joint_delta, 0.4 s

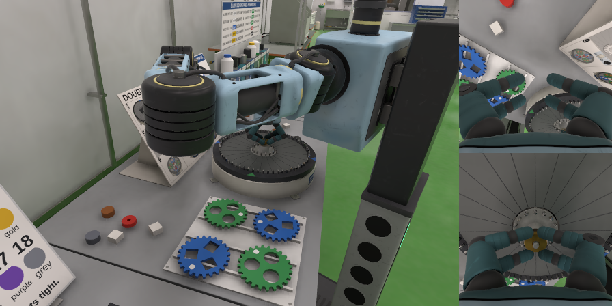R joints 74 16 -90 122 -106 95 61, 279 17 85, 0 0 -100, -72 -69 0, 4, tips 19 -10 108, 19 10 108, -19 11 108, -19 -10 108. L joints 105 88 -103 135 -89 91 10, 341 310 154, 1 0 -100, 81 -59 1, 28, tips 19 22 109, 19 -22 109, -19 -22 109, -19 22 109. Torso joints 682. Base. Camera -170 751 503, 55 -69 -47, -77 -64 3

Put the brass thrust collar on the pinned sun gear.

R492502487496485490496496t500505497i500493495m500493495r500507495 L500500500499500500500501t500500500i500500500m500500500r500500500 B500500500
